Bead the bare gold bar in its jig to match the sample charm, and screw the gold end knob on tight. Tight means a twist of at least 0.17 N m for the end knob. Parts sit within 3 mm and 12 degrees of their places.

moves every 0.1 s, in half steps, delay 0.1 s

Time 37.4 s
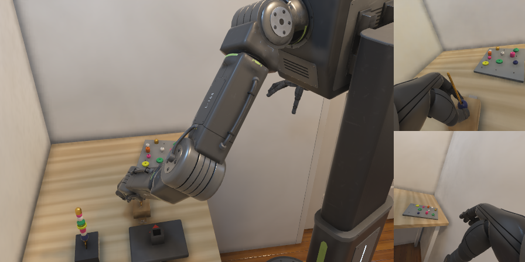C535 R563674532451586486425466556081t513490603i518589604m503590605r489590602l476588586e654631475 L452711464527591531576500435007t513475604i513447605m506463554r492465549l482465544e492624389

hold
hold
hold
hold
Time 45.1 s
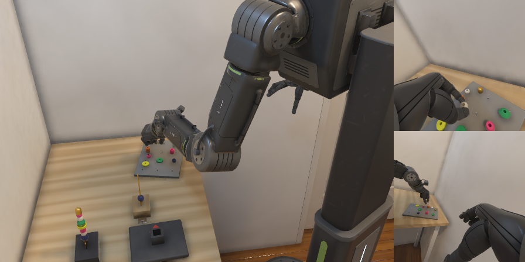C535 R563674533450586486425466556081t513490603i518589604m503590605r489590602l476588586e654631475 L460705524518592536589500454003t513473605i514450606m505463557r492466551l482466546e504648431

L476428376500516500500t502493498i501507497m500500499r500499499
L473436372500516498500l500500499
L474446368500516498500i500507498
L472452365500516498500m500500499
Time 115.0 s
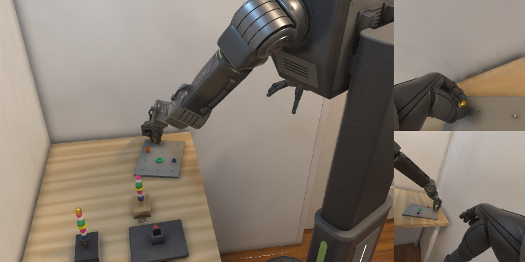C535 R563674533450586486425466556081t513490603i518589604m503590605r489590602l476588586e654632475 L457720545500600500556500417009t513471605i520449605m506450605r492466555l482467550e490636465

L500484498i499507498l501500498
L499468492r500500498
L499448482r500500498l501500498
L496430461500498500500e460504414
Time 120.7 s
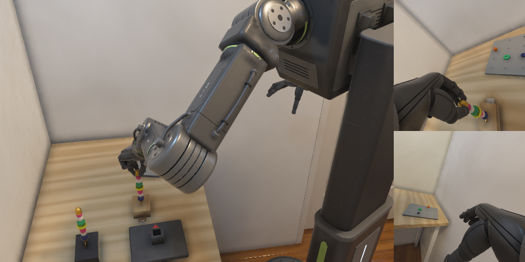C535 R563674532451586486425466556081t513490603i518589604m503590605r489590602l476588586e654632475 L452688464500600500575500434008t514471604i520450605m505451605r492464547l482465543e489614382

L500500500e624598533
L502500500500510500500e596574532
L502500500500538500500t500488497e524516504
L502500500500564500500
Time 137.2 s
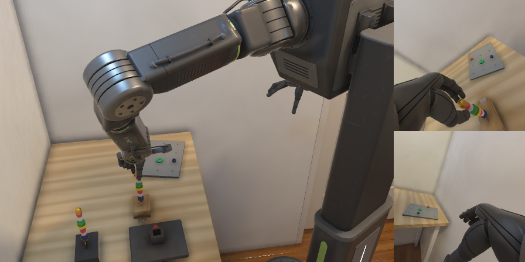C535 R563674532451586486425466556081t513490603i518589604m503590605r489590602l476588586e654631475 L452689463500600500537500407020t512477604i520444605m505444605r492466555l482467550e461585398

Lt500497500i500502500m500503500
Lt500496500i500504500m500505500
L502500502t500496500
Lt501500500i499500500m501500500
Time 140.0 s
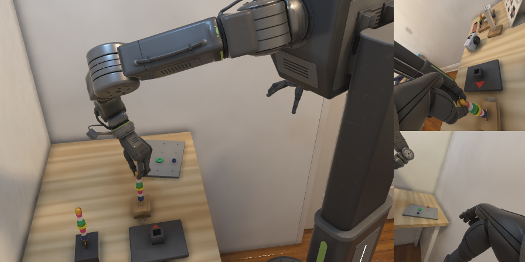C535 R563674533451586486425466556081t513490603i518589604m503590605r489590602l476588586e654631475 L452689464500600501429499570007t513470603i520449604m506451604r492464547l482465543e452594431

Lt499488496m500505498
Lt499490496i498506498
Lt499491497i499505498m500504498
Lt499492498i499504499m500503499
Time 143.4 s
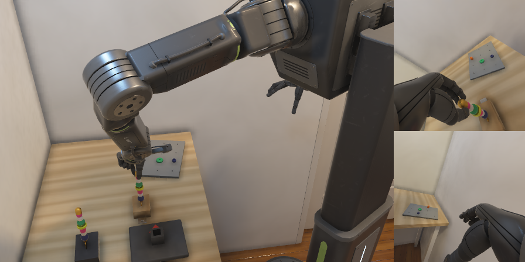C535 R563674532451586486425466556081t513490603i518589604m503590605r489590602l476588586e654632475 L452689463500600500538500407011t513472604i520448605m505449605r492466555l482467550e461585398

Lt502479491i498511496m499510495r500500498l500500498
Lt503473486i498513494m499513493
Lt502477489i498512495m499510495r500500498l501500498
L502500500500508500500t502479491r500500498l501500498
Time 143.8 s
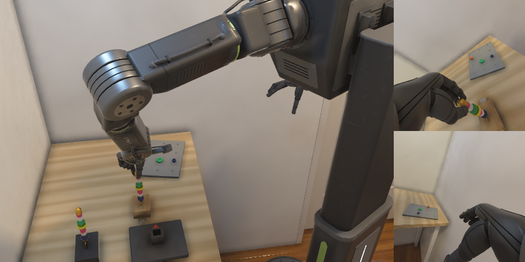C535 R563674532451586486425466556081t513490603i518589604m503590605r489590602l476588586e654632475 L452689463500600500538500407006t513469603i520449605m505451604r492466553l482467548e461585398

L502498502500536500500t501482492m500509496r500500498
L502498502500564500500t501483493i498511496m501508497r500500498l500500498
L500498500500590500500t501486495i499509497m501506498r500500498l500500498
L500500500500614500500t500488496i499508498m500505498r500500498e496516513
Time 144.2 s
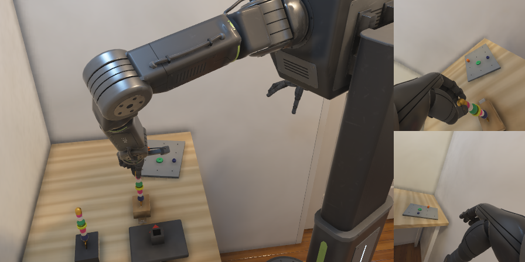C535 R563674532450586486425466556081t513490603i518589604m503590605r489590602l476588586e654632475 L452689464500600500525500403006t513469603i520449605m505451604r492466551l483467546e461585398

L500500498500634500500t500489496i499507498r500500498l500499498
L500500498500648500500t500491497i499506498m500504499r500499498
L500500498500656500500t500493498i499505498m500503499
L498500500498658500500t500494498m500502499l500499499
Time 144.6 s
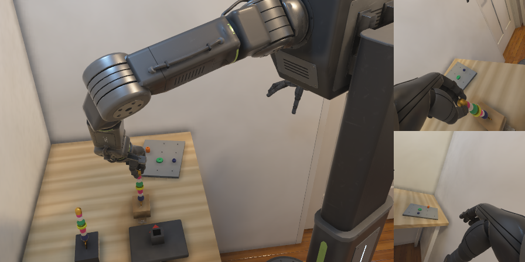C535 R563674532450586486425466556081t513490603i518589604m503590605r489590602l476588586e654632475 L452689464500600501462500408007t513470603i520449605m505451604r492466548l482466544e459588401

L498500500498658500500r499499499
L500500502498658500500t500493498
L500498502498658500500t500489496i499506498m500504498r500499499
L502500502498660502500t501486495i498507498m500505498r500499500e481520600
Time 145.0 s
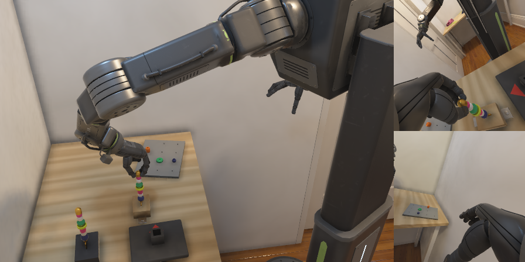C535 R563674532451586486425466556081t513490603i518589604m503590605r489590602l476588586e654632475 L451689464500600501410500456008t513471604i520449605m505451604r492465547l482465543e456595413

L501500504498660502500i498508498e480498604
L501500504498660502500t501486495i498509497m500506498e480476608
L499498504498648502500e481464600
L498498502498608502500
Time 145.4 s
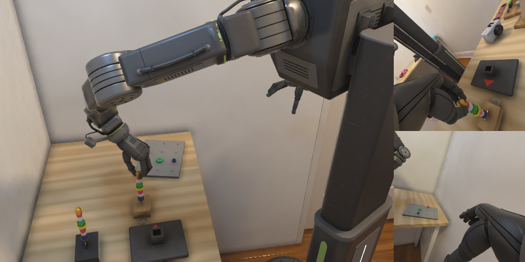C535 R563674533451586486425466556081t513490603i518589604m503590605r489590602l476588586e654632475 L452690464500600501411500546007t513470603i520449605m505451604r492464547l482465543e453596427

L498498500498564502500t501488496i499507498m500504499
Lt500489497
Lt500490497i499506498m500503499
Lt500492497i499505498
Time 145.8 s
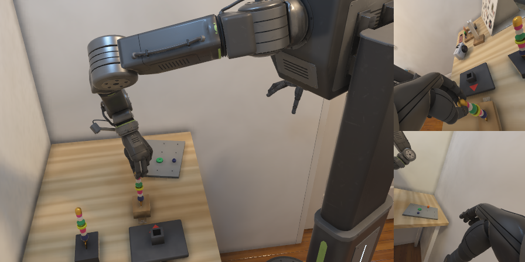C535 R563674533451586486425466556081t513490603i518589604m503590605r489590602l476588586e654632475 L451689464500600500440500580007t513470604i520449605m505451605r492464547l482465543e451592436

Lt500495498i499504498m501501499
Lt500497499i499503499m501500500
Lr500500501l500500501
Lt500498500i500502500m500501500
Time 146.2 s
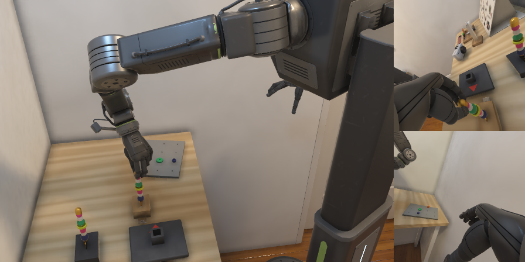C535 R563674533451586486425466556081t513490603i518589604m503590605r489590602l476588586e654632475 L451689464500600500442500582009t513471604i520449605m505450605r492464547l482465543e451592436

L502498498t500499500i500501500m499501500r500500499l500500499
L502498498500472500500t500501500i500499500m499499500r500500499l500500499
L502498498500426500500i500498500m500498500e502502474
L502498498500384500500t500502500i500497500m500497500
L500498498500358500500t500503500i500497500m500497500
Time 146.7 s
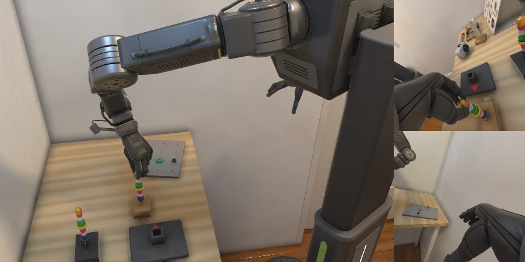C535 R563674533451586486425466556081t513490603i518589604m503590605r489590602l476588586e654632475 L451689464500600500433500575012t513473604i520447605m505449605r492464547l481465542e451593435

L499498496500346500500m500496500r500500501l500500501e507496420
L499498496502342500500t500503500r500501503l500501503
L498496498502340500500l501502504
L500496498502340500500r500501505l500501503
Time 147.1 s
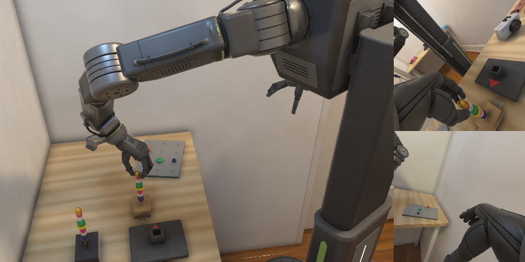C535 R563674533451586486425466556081t513490603i518589604m503590605r489590602l476588586e654631475 L451689464500600499400500509018t513476604i520445605m505445605r492465548l481465544e452592425

L501496496502340498500t500501500e525472397
L501496496502340498500r500500503l500500501
L503496496502340500500r500500502l501500501
L503498496500338500500r500500502l501500501
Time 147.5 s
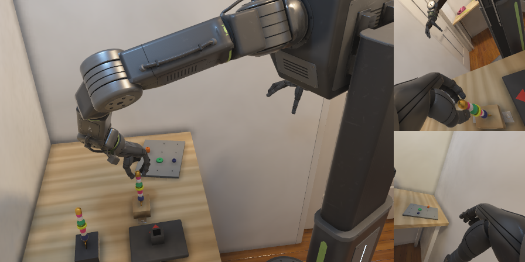C535 R563674532451586486425466556081t513490603i518589604m503590605r489590602l476588586e654631475 L451689464500600500426499432020t513477604i520445605m505444605r492466553l481467547e456589410

L503496496502340500500l500500501
L504494499502340500500i500499500l500500501
L505494497502368500500l500500501
L505494497500414500500l500500501
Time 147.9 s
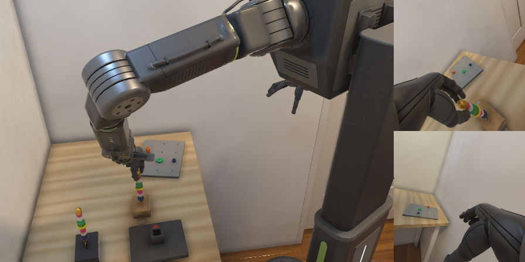C535 R563674532451586486425466556081t513490603i518589604m503590605r489590602l476588586e654631475 L451690464500600500501500400020t513477604i520444605m505444605r492466555l482467548e460586399

L503496496l500500501
hold
L502498500500494502500
hold
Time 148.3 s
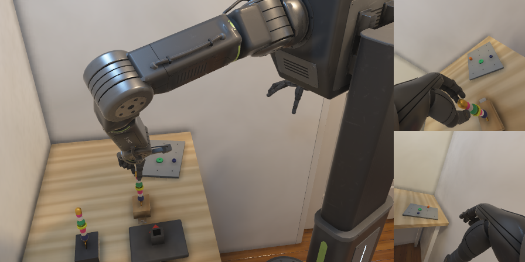C535 R563674532450586486425466556081t513490603i518589604m503590605r489590602l476588586e654631475 L452689463500600500537500407020t513477604i520444605m505444605r492466555l482467549e461585398

L502498500
hold
Ll501500501
L502500502t500496500i500505500m500504500
hold
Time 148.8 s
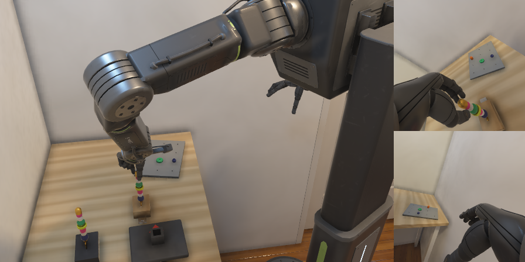C535 R563674532451586486425466556081t513490603i518589604m503590605r489590602l476588586e654631475 L452689463500600500538500407020t513477604i520444605m505444605r492466555l482467550e461585398

Lt500496500i500505500m500504500
Lt500495499i499503499m500502499
L502500500t502482494i498509497m500508497r500500498l500500498
Lt503472487i498514494m500513494
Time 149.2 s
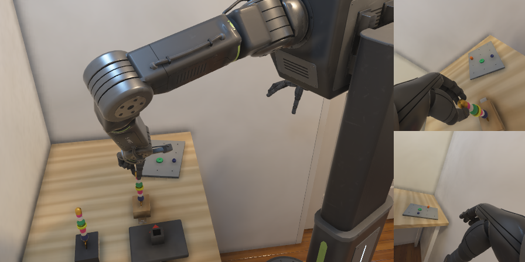C535 R563674532451586486425466556081t513490603i518589604m503590605r489590602l476588586e654631475 L452689463500600500538500407012t513473604i520449605m505449605r492466555l482467550e461585398

Lr500500498l500500498
Lt503480491i498513495m499509496r500500498l500500498
L502498500500528500500t503489496i497508497m499502499r500500498
L502498502502574500500t503493498i497507498m500500501r500500498l501500498
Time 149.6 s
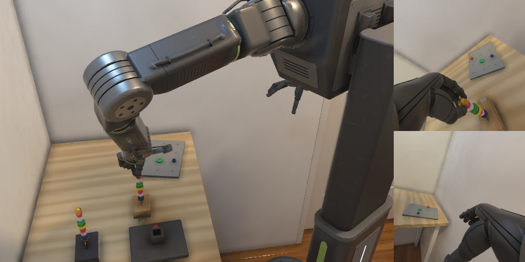C535 R563674532451586486425466556081t513490603i518589604m503590605r489590602l476588586e654631475 L452689463500600500538500407004t511468603i521449605m505454603r492466553l482467548e461585398

L500500502500616500500t503496499i498506499m501498501r500500498
L500500500500644500500t502497499i499505499m501498501r500500498l500500498
L501500496498654500500t501497500m500497501r500500498
L501500496498656500500t500498500i499504499r500499499l500499499
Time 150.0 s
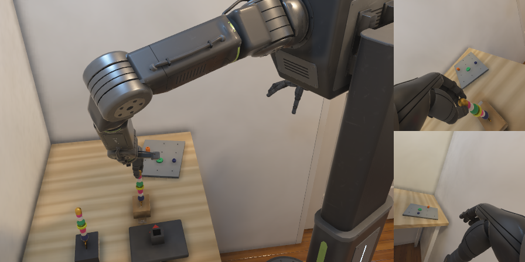C535 R563674532450586486425466556081t513490603i518589604m503590605r489590602l476588586e654631475 L451689464499600501492501400007t513470604i520448606m505453604r492466550l483467545e460586399

L501500496498658500500t500499500m500497501
L500500498498658500500t500499500i499503499r500499501l500500501
L500500500498658500500t500500499
L500500502498658500500r500500502l500501502
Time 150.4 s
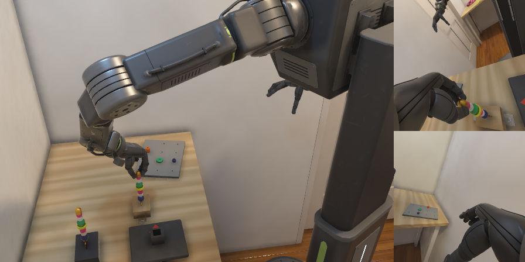C535 R563674532451586486425466556081t513490603i518589604m503590605r489590602l476588586e654631475 L452689464499600501421500439010t513472604i520448606m505449605r492465549l482466545e457592408

L500498502498658500500r500501502e481526598
L501498504498658502500t500494499i500503499m500503499e481510602
L501498504498658502500t500488497i500505498m500506497r499500500e480486606
L503498505498658502500t501481493i499509497m500510495r499499498l500499499e482470607
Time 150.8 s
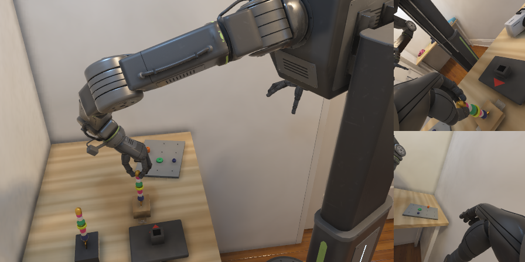C535 R563674532451586486425466556081t513490603i518589604m503590605r489590602l476588586e654632475 L451690464500600502401500517010t514472604i519450605m505449605r492466552l482467547e454596422

L502496502498630502500t500481493r500500498l500499498
L500496500498586502500t499485494m499508496r500500498
Lt499487495i498507497m499506497r500499498l500499498
Lt498490496i499505498m500505498r500499498
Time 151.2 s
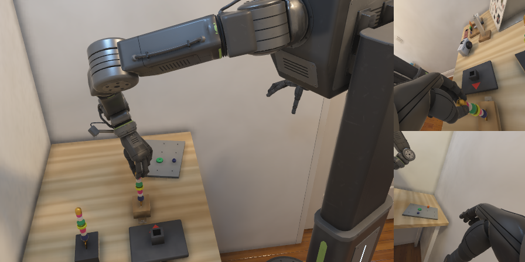C535 R563674533451586486425466556081t513490603i518589604m503590605r489590602l476588586e654631475 L451690464500600501436500577007t514470604i520451605m505450604r492466550l482466545e452593435

Lt498493498i499504499m501504499r500499498l500499498
Lt498494498m500503499
Li499504499m500504498r500499499
L502498500t498495498i500503499m500503499
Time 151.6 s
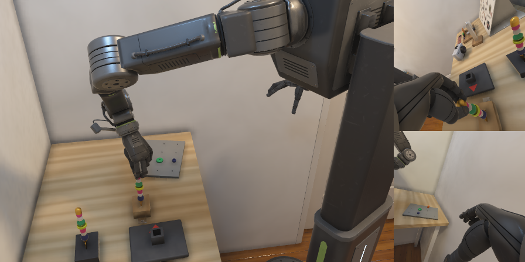C535 R563674532451586486425466556081t513490603i518589604m503590605r489590602l476588586e654631475 L451690464500600500442500582008t514471604i520450605m505450605r492464547l481465543e452593436

Lt499497499i500502499m500502499
Lt500499500i500501500m500501500
L502496498500490500500t501500500i500499500m500499500r500501500
L502496498500450500500t500501500i500498500m500498500e498498488
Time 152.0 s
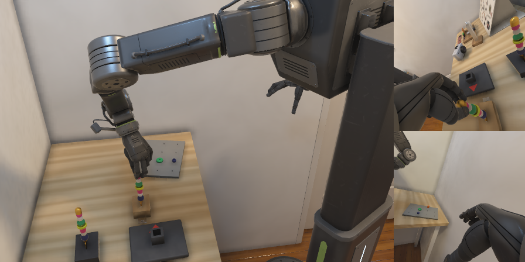C535 R563674533451586486425466556081t513490603i518589604m503590605r489590602l476588586e654631475 L451690464500600500442500582009t513472604i520450605m505450605r492464547l481465543e451593436

L502496498500404500500t500501500i500498500m500498500
L502498498500368500500t500502500i499497500m500497500
L500498498500352500500t500503500i500497500m500497500
L500498498500344500500i500497500r500500501l500500501e510494415
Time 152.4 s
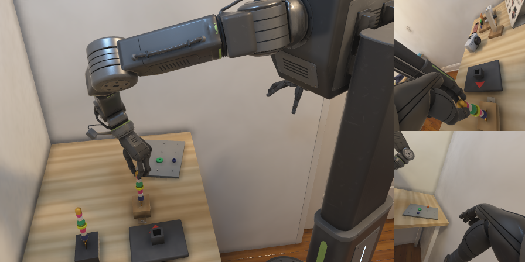C535 R563674533451586486425466556081t513490603i518589604m503590605r489590602l476588586e654632475 L451689464500600500417500556014t514474604i520448605m505447605r492465547l481465543e452593432

L498498498500342500500t499502500r500500503l501502502
L500496498502340500500t499502500m500499500r500501503l500501502
L501496496502340500500i500499500r500501506l500501503
L501496496502340500500r500501504
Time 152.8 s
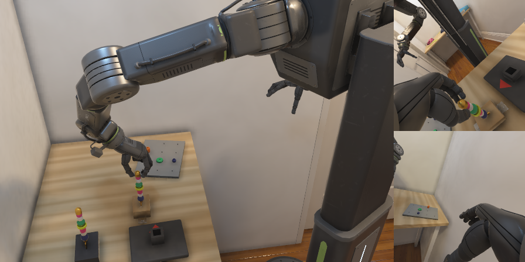C535 R563674532451586486425466556081t513490603i518589604m503590605r489590602l476588586e654631475 L451690464500600499402499478019t513476604i520445605m505445605r492465549l482466544e453592419

L501496496502340500500r500500504
L503496496502340500500l500500501
L503496496502340500500l500500501
L502494498502342500500l500500501
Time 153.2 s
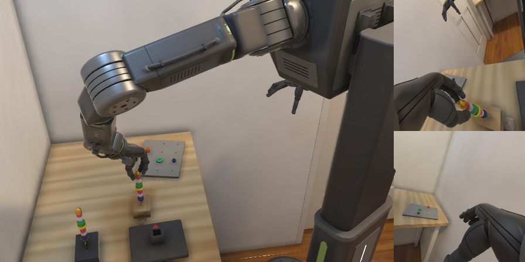C535 R563674532451586486425466556081t513490603i518589604m503590605r489590602l476588586e654631475 L451690464500600499451499413021t513477604i520444605m505444605r492466555l481466547e458588404

L502494498502350500500l501501503
L504494499502390500500
L505496497500434500500
hold
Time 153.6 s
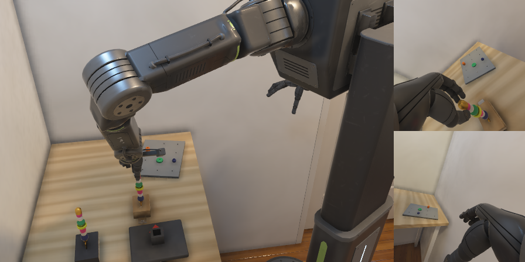C535 R563674532450586486425466556081t513490603i518589604m503590605r489590602l476588586e654631475 L451689464500600500519500402021t513477604i520444605m505444605r492466555l482467549e460585399

hold
hold
hold
Lt500498500i500502500m500502500
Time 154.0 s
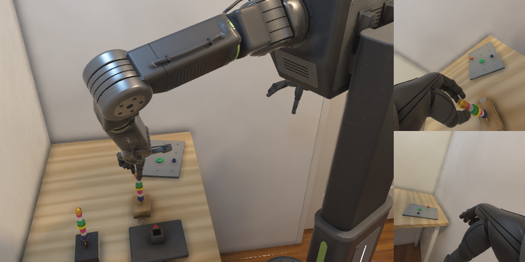C535 R563674532451586486425466556081t513490603i518589604m503590605r489590602l476588586e654631475 L452689463500600500538500407021t513477604i520444605m505444605r492466555l482467550e461585398

Lt500495500i500504500m500505500
L502500500i500504500
Lt500497499i500502499m500501499
Lt501484495i499508498m500507497r500500499l500500499
Lt500498500i500501500m500501500r500501500l500499500
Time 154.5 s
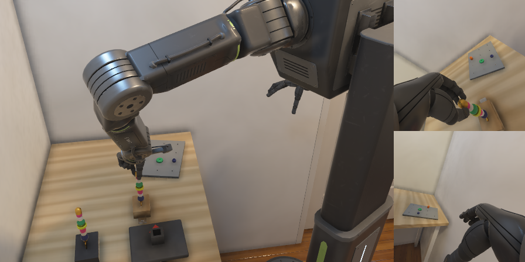C535 R563674532451586486425466556081t513490603i518589604m503590605r489590602l476588586e654631475 L452689463500600500538500407012t513473604i520448605m505448605r492466555l482467550e461585398

Lt501488496i499507498m500506498r500500499l500500499
Lt503476489i497513495m499512495r500500498l500500498
Lt503475488m499512494
Lt502483492i498510496m500508496r500500498l501500498
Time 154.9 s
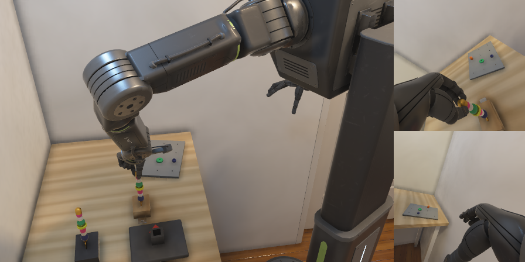C535 R563674532451586486425466556081t513490603i518589604m503590605r489590602l476588586e654631475 L452689463500600500538500407007t513470603i520449605m505451604r492466554l482467549e461585398

L502500500500504500500t501486494m501506497r500500498l501499498
L502498500500526500500t501487495i499509497m501505498r500500498
L502498502502552500500t501487496i499507498r500500498l500500498
L502498500500574500500t500488496m500504498r500500498l500500498
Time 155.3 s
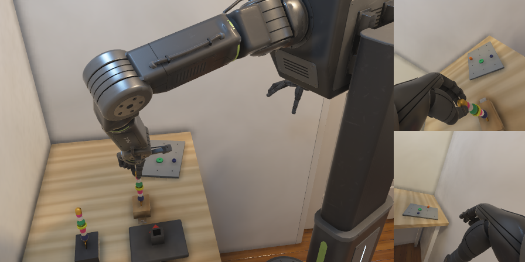C535 R563674532451586486425466556081t513490603i518589604m503590605r489590602l476588586e654631475 L452689463500600500535500406007t513470603i520449605m505451604r492466551l483466546e461585398

L500500498500596500500t500489496i499506498r500500498
L500500498498618502500t500491496i499505498m500504498r500500498l500499498
L498500500500638500500t500492497m500503498r500499498
L500500500500650500500t500490497i499506498m500504499
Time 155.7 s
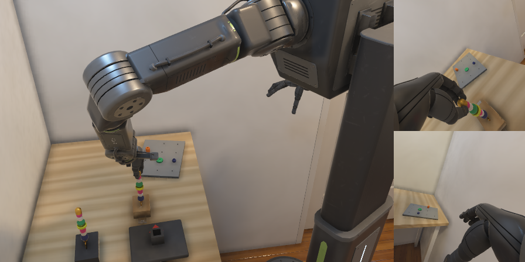C535 R563674532450586486425466556081t513490603i518589604m503590605r489590602l476588586e654631475 L452689463500600500491500400008t513470603i520449605m505451604r492466549l482466544e460586399

L500500500500656500500t501484494i498509497m499506497r499499499
L500498500500658500500t501481492i498510496m499508496r499499499
L500498502498658500500t501482493l500499500
L500498502498658500500t501484493m500507497
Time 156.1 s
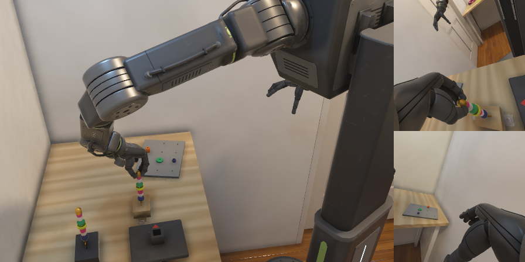C535 R563674532451586486425466556081t513490603i518589604m503590605r489590602l476588586e654631475 L452690464499600501422500437007t513470603i520449605m505451604r491465547l482465543e457592408

L499498504498658500500r500499500e481530598
L501498504498658502500t501484494i498509497e481514600
L501498504498660502500e478488608
L501498504498660502500e480470608
